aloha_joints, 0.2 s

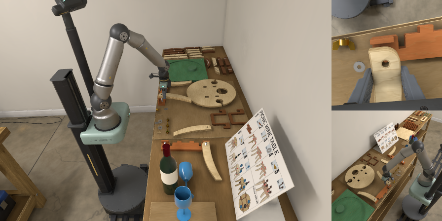R joints -34 24 3 119 1 39 41, 377 261 82, -5 0 -100, 8 100 0, 40. Torso joints 540. Base. Camera 501 -976 929, -8 78 -62, 100 4 -8
[-0.595, 0.418, 0.056, 2.085, 0.010, 0.674, 0.722, 0.36, 0.540, 0.000, 0.000, 0.000]

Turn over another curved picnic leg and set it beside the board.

[-0.600, 0.423, 0.053, 2.085, 0.003, 0.669, 0.724, 0.27, 0.540, 0.000, 0.000, 0.000]
